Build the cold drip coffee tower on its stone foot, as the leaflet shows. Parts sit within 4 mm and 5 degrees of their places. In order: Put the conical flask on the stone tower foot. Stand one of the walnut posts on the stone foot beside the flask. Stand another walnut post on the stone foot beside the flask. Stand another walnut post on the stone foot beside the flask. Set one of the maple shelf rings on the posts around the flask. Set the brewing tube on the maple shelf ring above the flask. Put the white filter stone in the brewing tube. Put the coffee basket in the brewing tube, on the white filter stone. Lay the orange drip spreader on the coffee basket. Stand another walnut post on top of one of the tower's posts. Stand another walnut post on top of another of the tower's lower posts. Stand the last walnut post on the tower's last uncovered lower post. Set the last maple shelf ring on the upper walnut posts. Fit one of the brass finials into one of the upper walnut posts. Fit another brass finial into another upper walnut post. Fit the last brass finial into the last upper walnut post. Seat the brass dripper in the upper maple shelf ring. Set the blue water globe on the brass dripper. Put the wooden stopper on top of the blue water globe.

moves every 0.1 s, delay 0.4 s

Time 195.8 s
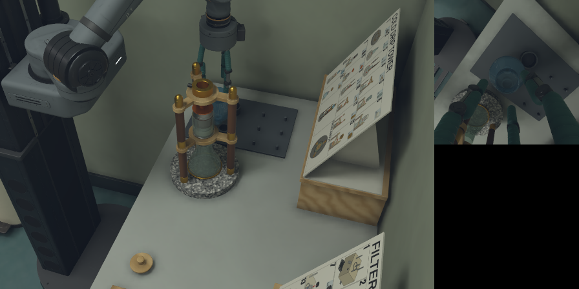C546 R501730539499600500542500591067e469617509

R501520501
R501521501
R500518501
R500513500
hold
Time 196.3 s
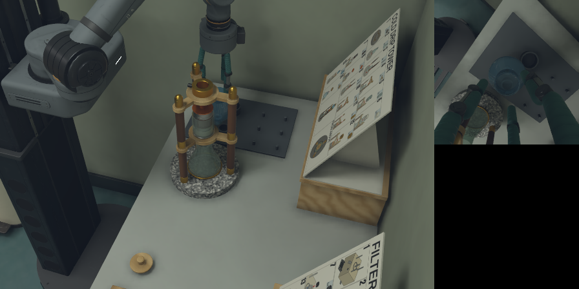C546 R501734539499600500542501591067e470620511

hold
R500500500
hold
R500500500500500500477
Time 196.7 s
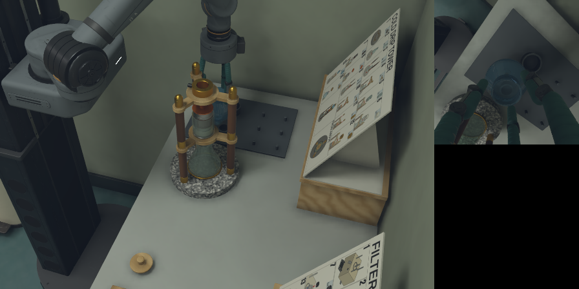C546 R501741540499600500542501591067e472624512

hold
hold
hold
hold
hold
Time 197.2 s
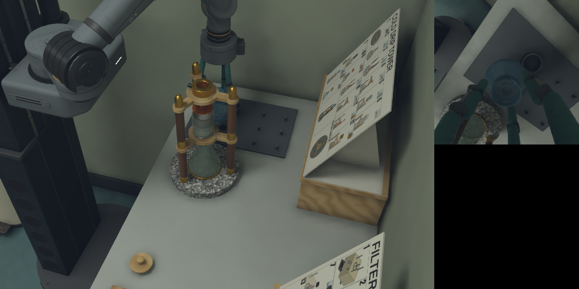C546 R502741540499600500542500591066e472624512

hold
hold
R500498500500500500490
R500486500
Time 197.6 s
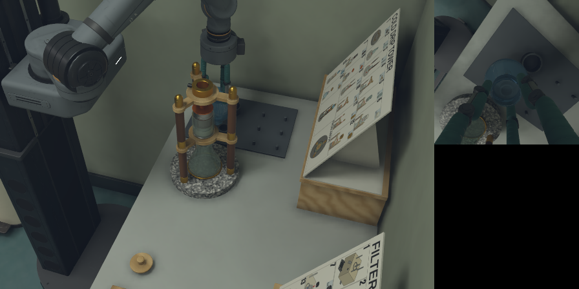C546 R502741540499600500542500591051e472624512

R500472500
R500460499
R499452498
R499449497
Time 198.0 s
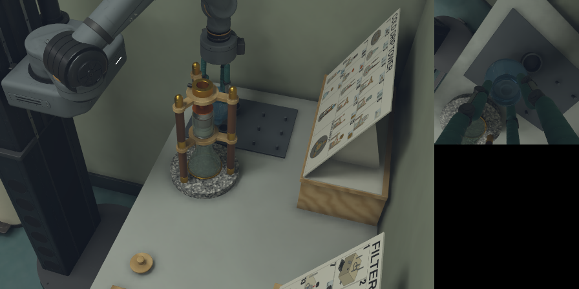C546 R502738540500600500542500591050e471622511

R499448496
R499449494
R499449491
R498449489
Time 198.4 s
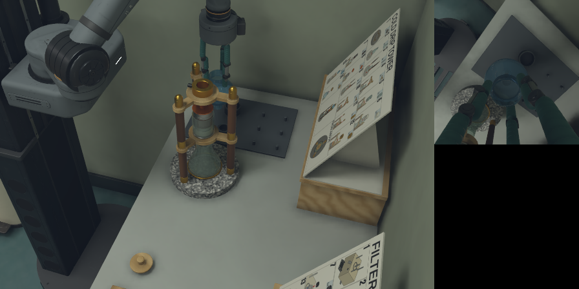C546 R501719539500600500542500591050e466611506

R498450486
R497451483
R496452481
R496454477
